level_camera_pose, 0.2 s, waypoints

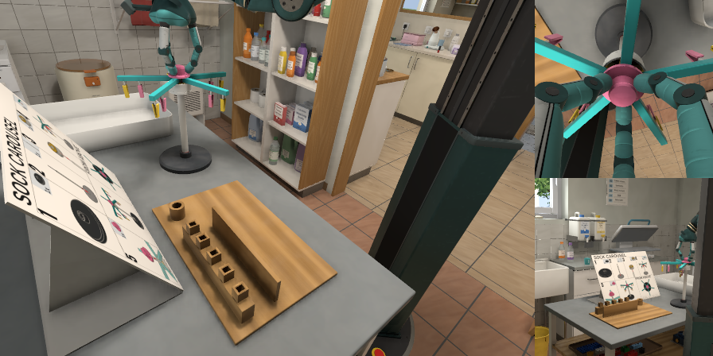R -204 181 733, 1 100 0, 24 0 97, 27, tips 0 -23 153, 18 10 154, -20 11 154. Base. Camera 449, 5 56 83, 100 -9 0
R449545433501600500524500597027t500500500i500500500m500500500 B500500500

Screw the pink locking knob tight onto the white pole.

R449546433501600500564500577010t500510496i489494493m513493493
